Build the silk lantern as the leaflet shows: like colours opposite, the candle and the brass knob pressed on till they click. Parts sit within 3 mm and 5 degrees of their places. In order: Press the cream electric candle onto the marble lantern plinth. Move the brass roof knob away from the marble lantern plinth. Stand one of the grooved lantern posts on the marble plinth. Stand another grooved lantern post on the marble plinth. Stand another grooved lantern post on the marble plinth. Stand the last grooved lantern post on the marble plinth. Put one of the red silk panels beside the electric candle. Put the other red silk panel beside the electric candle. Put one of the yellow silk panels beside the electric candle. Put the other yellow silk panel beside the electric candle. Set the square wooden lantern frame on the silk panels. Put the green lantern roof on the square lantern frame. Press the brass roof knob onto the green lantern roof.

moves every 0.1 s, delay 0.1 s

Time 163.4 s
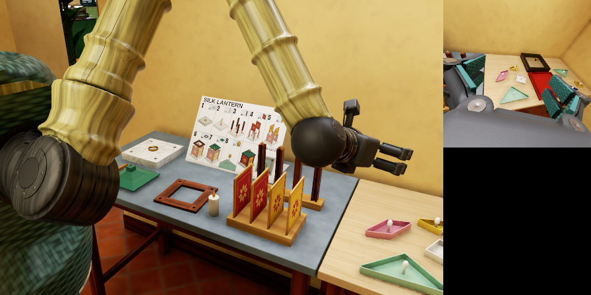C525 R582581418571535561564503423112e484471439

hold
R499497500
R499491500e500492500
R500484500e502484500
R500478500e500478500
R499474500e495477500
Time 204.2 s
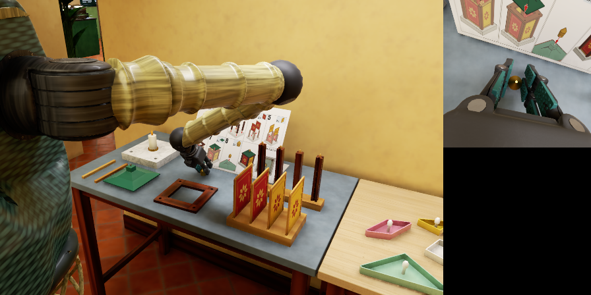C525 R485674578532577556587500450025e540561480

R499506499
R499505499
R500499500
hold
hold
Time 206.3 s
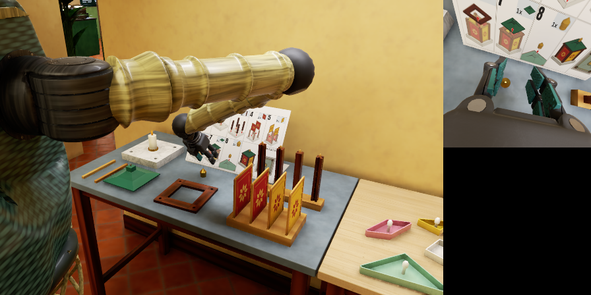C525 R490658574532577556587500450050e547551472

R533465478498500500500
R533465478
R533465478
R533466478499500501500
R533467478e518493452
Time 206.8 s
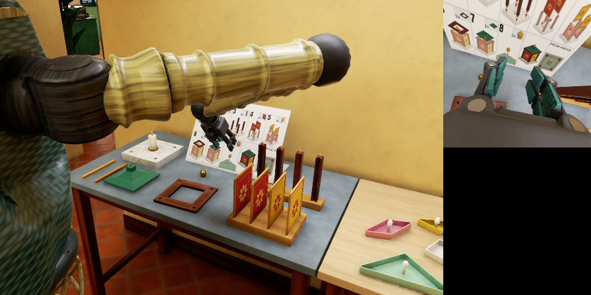C525 R508638562531578555587500451050e560541449

R534466478498501500500e516496452
R534470478e514497453
R531478479
R529486481499500500500
R525494483
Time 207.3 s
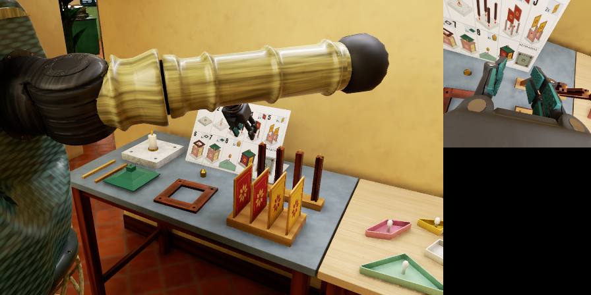C525 R526622550531579553587500450050e568538423

R521498486
R516502489499501500500
R512504492
R507506495
R504505497
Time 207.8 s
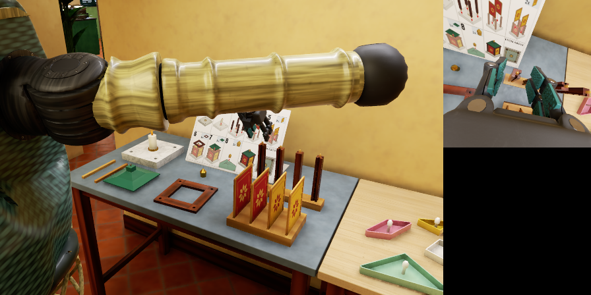C525 R536622543530580552587500450050e570541410

hold
hold
hold
hold
hold
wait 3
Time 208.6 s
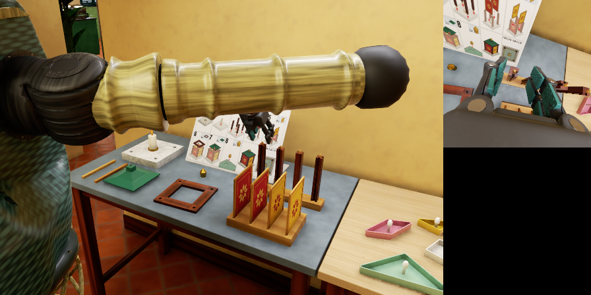C525 R538623542531580552586499450050e570541409

hold
R498509501500499500500
R497520501500499500492
R498529501
R499532501500500500492
R499527500
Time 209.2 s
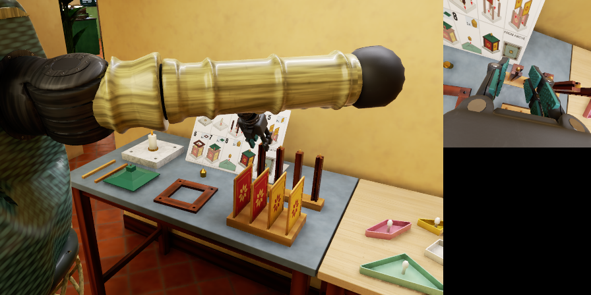C525 R537633543530580552587499450039e570542413

R499517500500500500495
R499509499
R499504499
hold
hold
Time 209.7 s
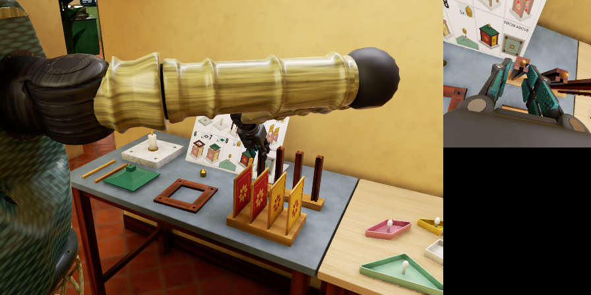C525 R537640543530580552587499450032e570543416

R499500500500500500497
hold
hold
R499499500500500500471
hold
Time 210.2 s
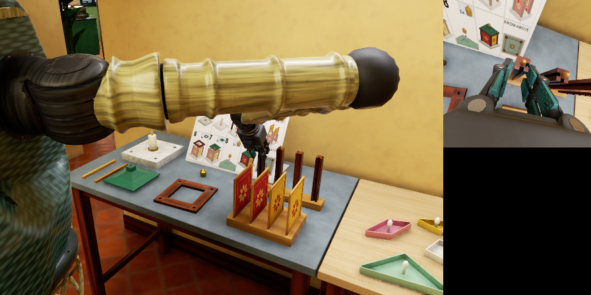C525 R537640543530580552587499450026e570544416

hold
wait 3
R500489500
R500479500
R499472500
R498469500
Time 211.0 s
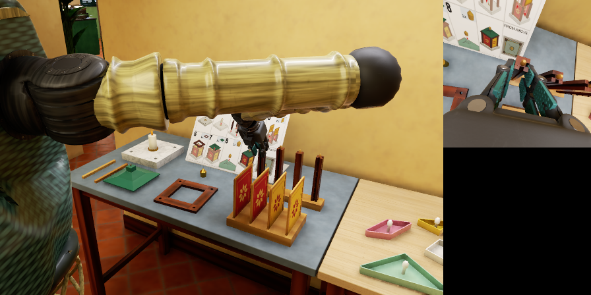C525 R537636543530580552587500450021e570543414

R494468502
R490472504500499500500
R486480507500496500500
R481488509500492500500e499499506
R469495514500488500500
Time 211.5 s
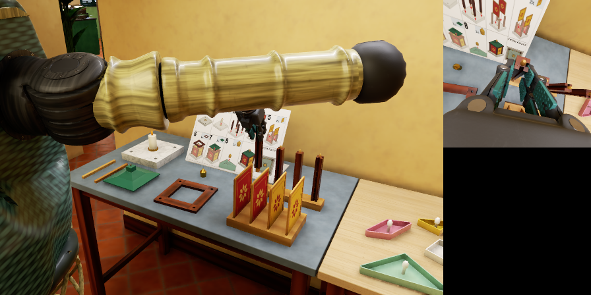C525 R533621545528580553588500453021e570539413

R458499519501484500500
R451501523500482500500
R448502523500482500500
R448503523500482500500
R449503523500481500500
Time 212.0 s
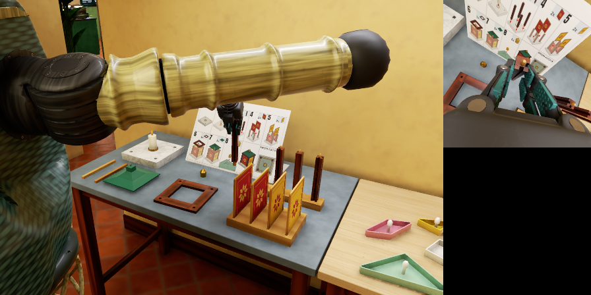C525 R511621555513580558598499480021e567536427

R448503523500481501500e488495536
R448503523500482501500
R448503523500482500500
R448503524501481500500
R449503523501481501500
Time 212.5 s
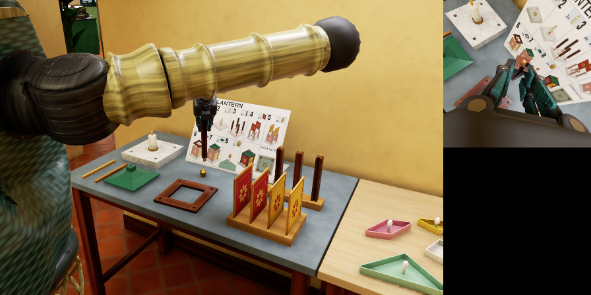C525 R483623568492581559599499514021e559532448

R449503522500482501500e477495540
R449503522500482500500
R448503523500481500500
R448503524500482500500
R449502523500482500500e469498538
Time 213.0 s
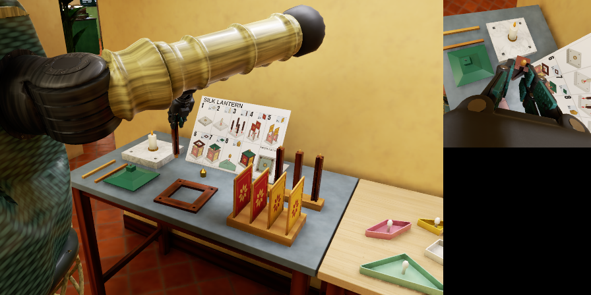C525 R455625581472580552588500548021e546527471

R450502522500482500500e470504535
R452503522501482501500e471511533
R454503521501484501500e473516530
R459502519500486500500e477520525
R465501516500487500500
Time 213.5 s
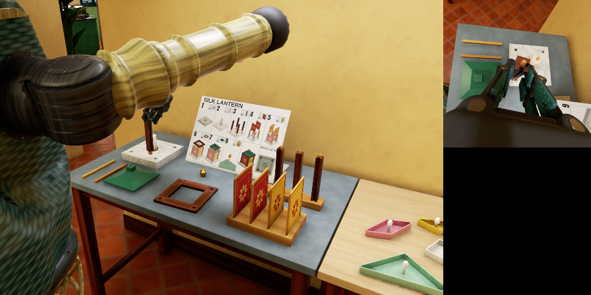C525 R429627593456580540568500574021e529530490

R469501513501489501500
R475502511501491501500
R480502509500493500500
R486500506500495500500
R490500503501497500500
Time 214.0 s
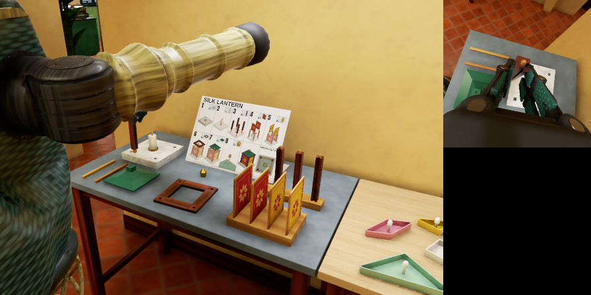C525 R413628600449580531552500585021e519540500

R495499502
hold
hold
hold
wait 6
R497502508
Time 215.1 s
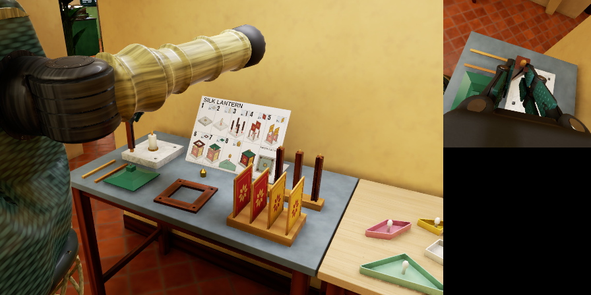C525 R410628601448580530550500587021e517542501

R493504518
R489507526
R488508530
R491509524
R495509514
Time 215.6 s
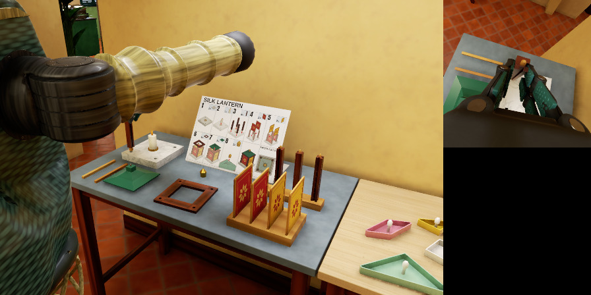C525 R407630612448580529549500587021e509547507

R498504505
R500500501
hold
hold
R499500500
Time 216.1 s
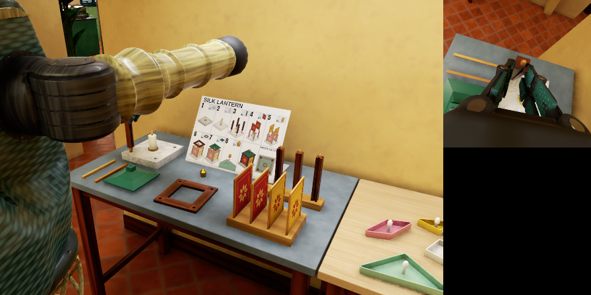C525 R405633616448580530550500587021e506550509

hold
R499500499
hold
R500500500
hold
hold
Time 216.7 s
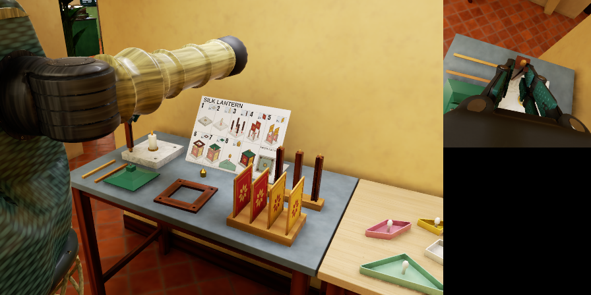C525 R405633616448580530550500587021e506550509

hold
R499502499
R499504500
R500505500
R500505500
R500505500
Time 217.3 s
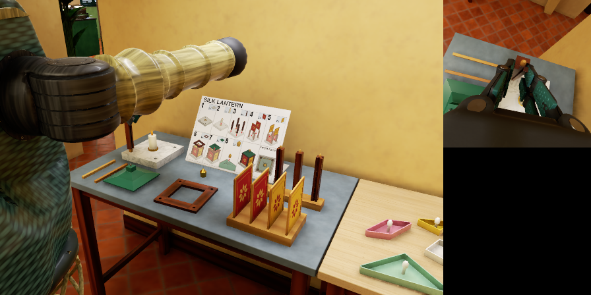C525 R405634616448580530550500587021e506551509

R499505500
R499504500
R500504500
R500504500
R500504500
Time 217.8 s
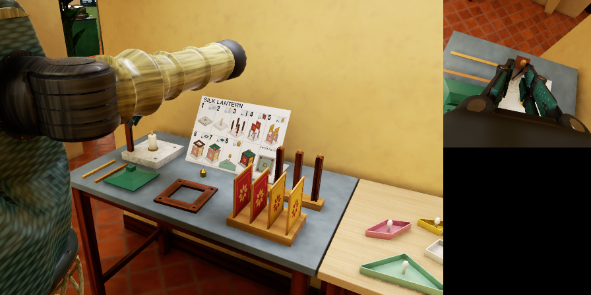C525 R405637616448580530550500587021e505552509

R500504500
R500500500
hold
hold
hold
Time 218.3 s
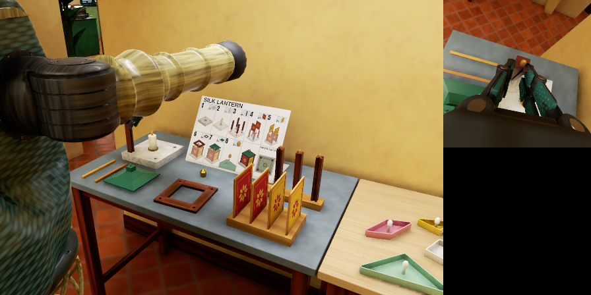C525 R405638616448580530550500587021e505553509

hold
hold
R499500500500500500527
hold
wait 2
R500499500
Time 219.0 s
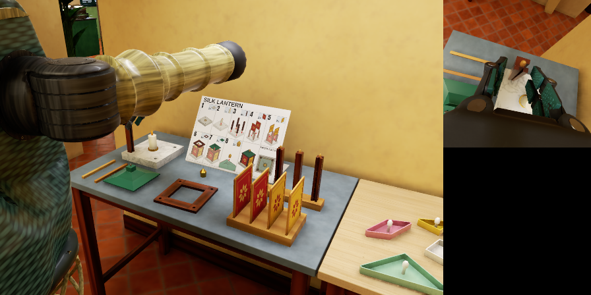C525 R405639616448580530550500587048e505553509

R500493500
R500484500
R500473499
R501466498
R509465494500502500500
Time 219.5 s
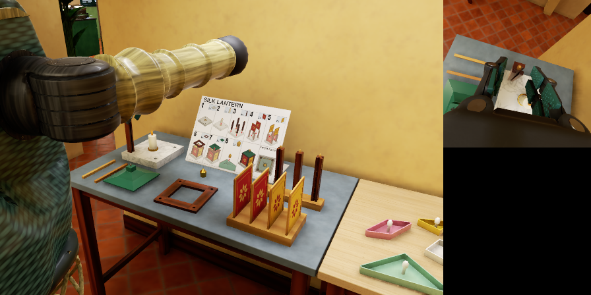C525 R405630615448580530550500587048e506549509

R520469489500505500500
R532479483500508500500
R541490478499511500500
R546498475499512500500
R547500474500512500500
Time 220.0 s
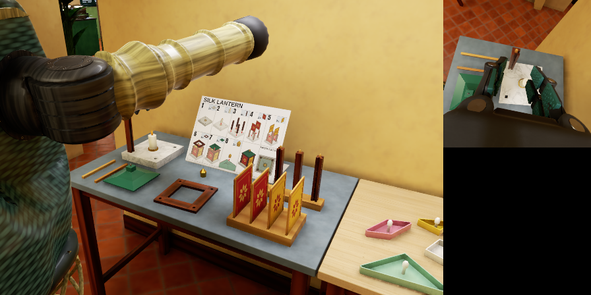C525 R421618607453580537562500579048e519536500

R546500474500511500500
R546500474499511500500
R547501474499512500500
R547501474500512499500
R546501475500512499500
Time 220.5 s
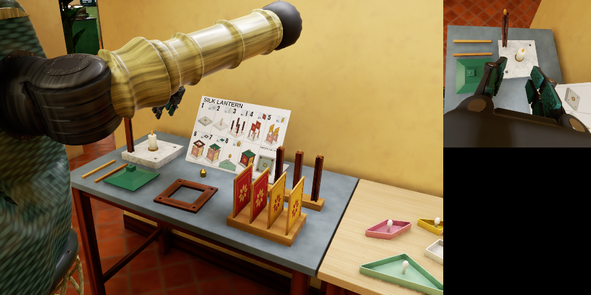C525 R447619593462580547578500563048e537526482

R546500475499511500500
R546501475499511500500
R546501475499512500500
R546500475500512500500
R546500474500512499500
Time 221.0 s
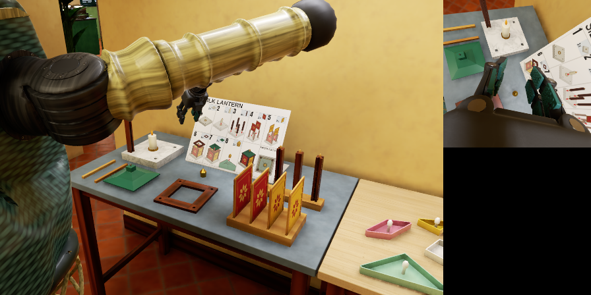C525 R473619578473580554590500544048e551523461

R546500474500512499500e522510458
R546500475499512500500e520512458
R547501475499512500500e519512456
R547501475500512499500
R546500474500512499500
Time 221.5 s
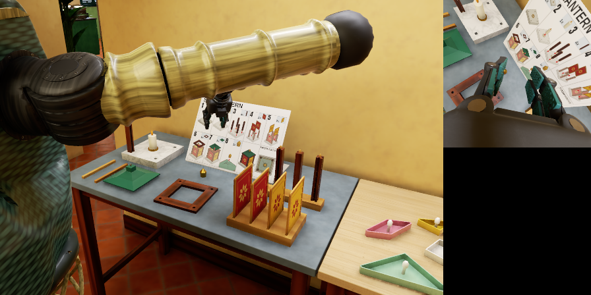C525 R498619564487580559598500522048e563529437

R547500474500512500500
R547500474500512500500
R546500475500512499500
R547500475499512499500
R547501474499512500500
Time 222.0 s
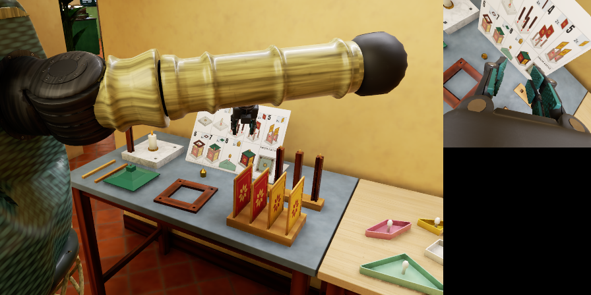C525 R524620550500580560600500500048e570536412

R546500475500512500500
R547500474500512499500
R547499474500512499500
R547500475500512500500
R545500475500512500500
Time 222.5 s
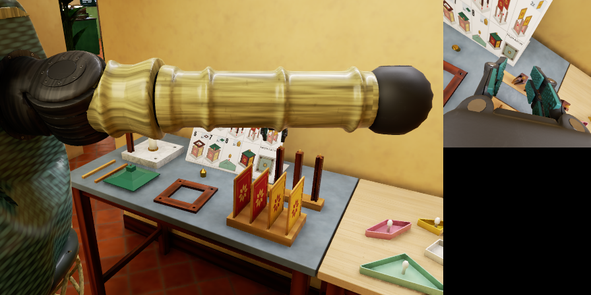C525 R550620535514580559597500478048e571546390

R543500476500512499500
R540500478500511499500
R536500480500510499500
R530500483500508500500
R525501485499508500500
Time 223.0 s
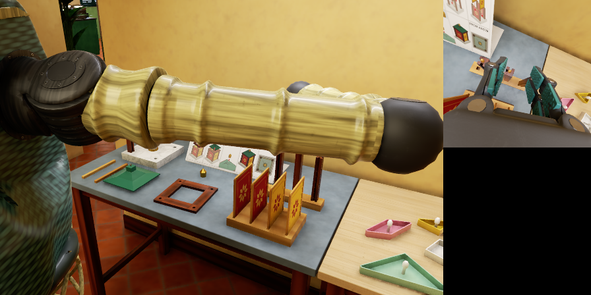C525 R571620524524580556592500460048e569555374

R521503488499507499500
R516504491500505499500
R510506494
R505508496
R502506498
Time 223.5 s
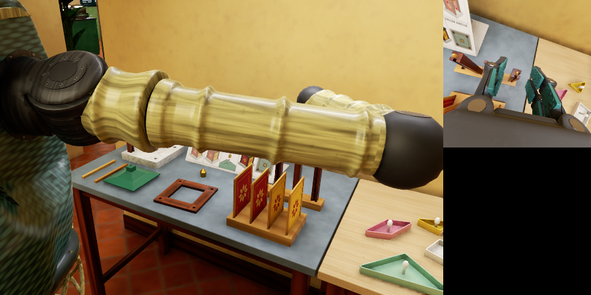C525 R582623517530580552587500451048e568558369

hold
hold
hold
hold
hold
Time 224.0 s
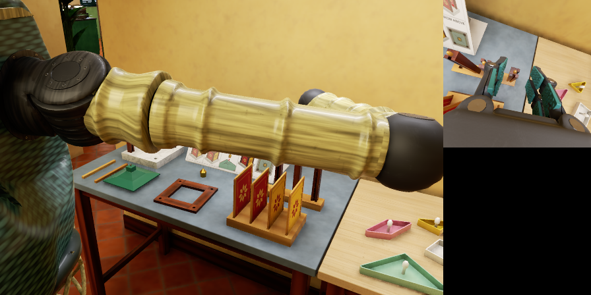C525 R583625517530580552587500451048e568558368

R497499501
R496499501
hold
R498499500
hold
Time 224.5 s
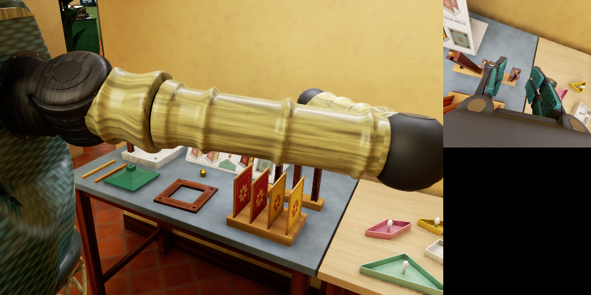C525 R582624517530580552587500451048e568558369

hold
hold
hold
hold
hold
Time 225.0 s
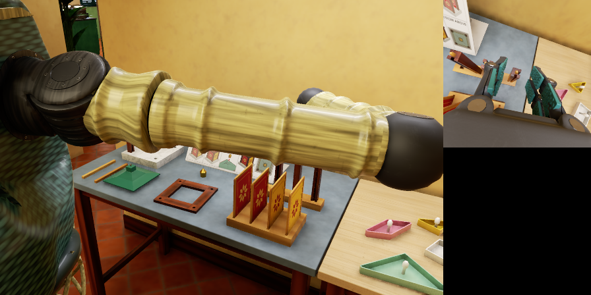C525 R582624517530580552587499451048e568558369

hold
R500510500
R500521500500500500493
R500528500
R500531499500500500492
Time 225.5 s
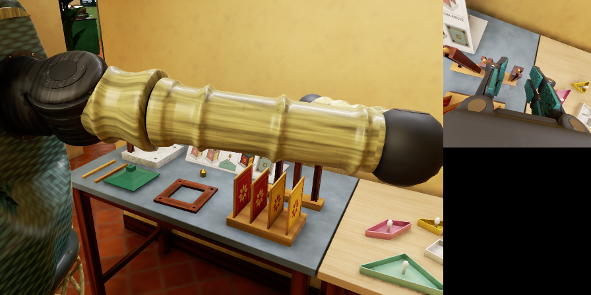C525 R582630517530580552587499451042e568557370

R500525499
R500516499500500500495
R500510499
R499505500
hold
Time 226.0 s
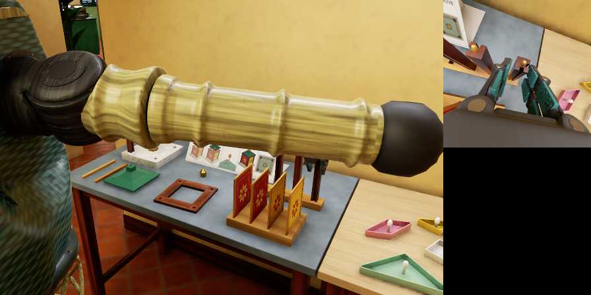C525 R582641517530580552587499451032e569556373

hold
hold
R498499500500500500497
hold
R498499500500500500470
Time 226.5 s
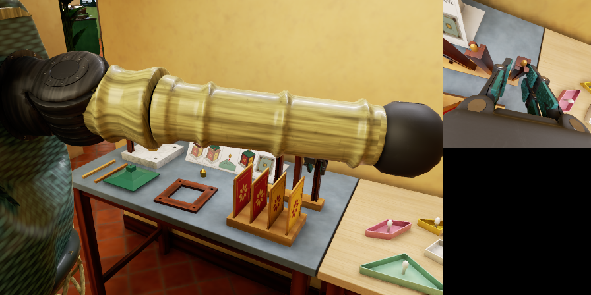C525 R582641517530580552587500451029e569556373

hold
hold
hold
hold
hold
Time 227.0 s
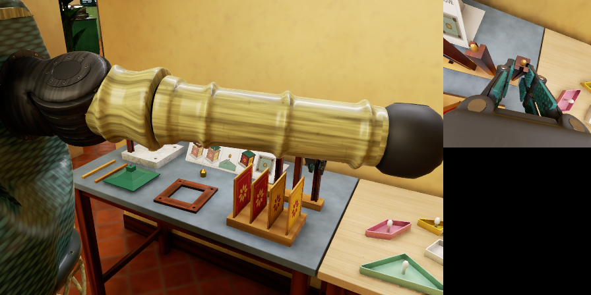C525 R582641517530580552587500451021e569556373

hold
R499499500
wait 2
R499490499
R499480499
R499473500
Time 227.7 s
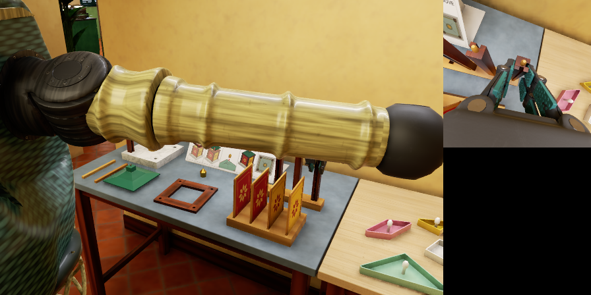C525 R582639517530580552587500451021e569556372

R498468501
R497459501
R496451502
R493446504
R491446506
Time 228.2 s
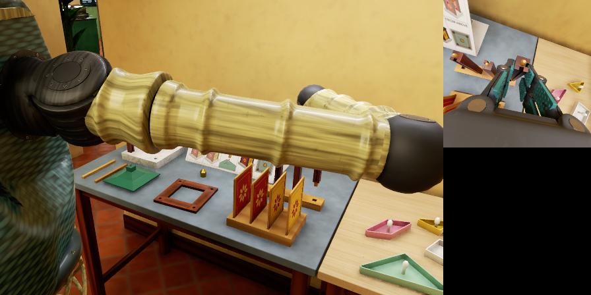C525 R582619517530580552587500451021e568559368

R488446508
R485449510
R477456515
R467466521
R459482527
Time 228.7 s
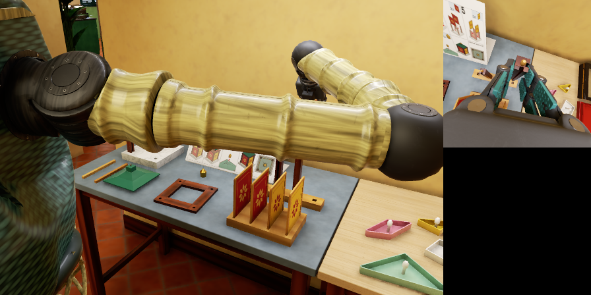C525 R575591522530580552587500451021e569554373

R455493531
R452499532
R452501531e501478539
R453502530
R454504530
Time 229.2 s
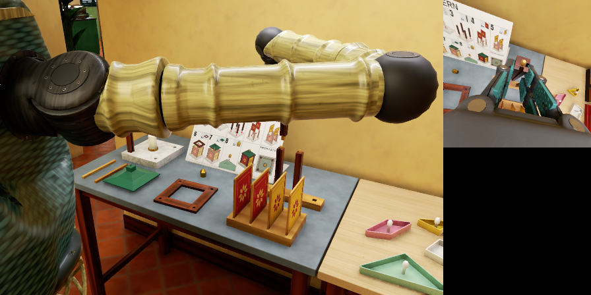C525 R551586538530580552587499451021e571539395

R456504530
R457507529
R458507529
R457507530
R454506530
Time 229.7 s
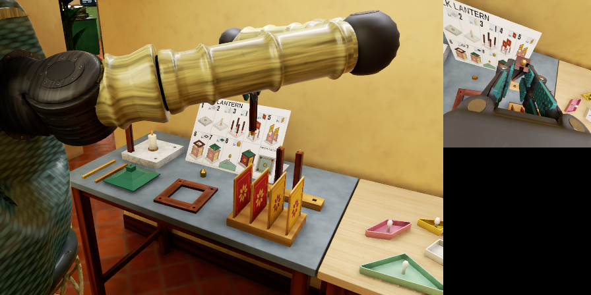C525 R526589555530580552587499451021e567526421

R451504530e481487552
R452504530
R453505530
R455506529
R454506529
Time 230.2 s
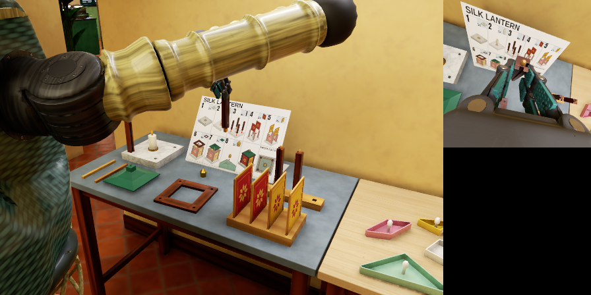C525 R501593572530580552587499451021e556518450

R453505530
R453505530e469498545
R454506530e468501543
R454506530e466501542
R454505530
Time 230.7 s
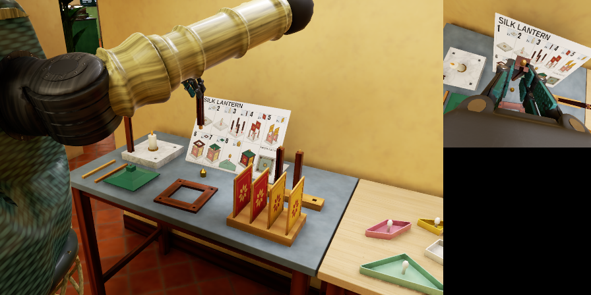C525 R476596588530580552587499451021e539516476

R453505530
R454506529
R455505529
R455505530
R454505530
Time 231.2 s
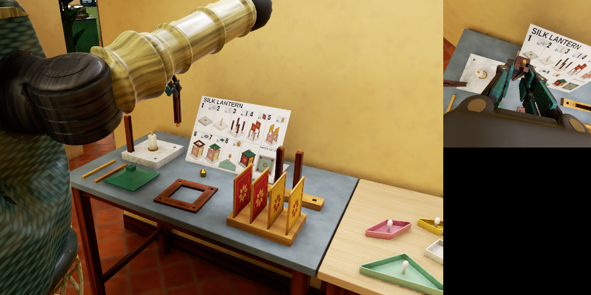C525 R452600605530580552587499451021e517517497

R454505530
R454506530e456513527
R456505530
R457508529
R460513527
